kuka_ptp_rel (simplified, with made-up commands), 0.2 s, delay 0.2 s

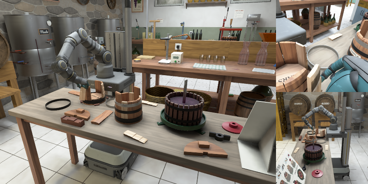R joints 18 45 29 85 1 90 -88, 390 50 138, -47 -36 -81, -37 91 -18, 18, tips 14 18 105, 14 59 105, 6 38 53. Torso joints 539. Base. Camera 1226 787 514, -86 -37 -36, -39 92 0

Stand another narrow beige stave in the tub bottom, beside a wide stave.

PTP_REL {A1 -3.29, A2 4.31, A3 0.56, A4 -2.82, A5 0.02, A6 4.96, A7 0.77}
GRIP(2.6)
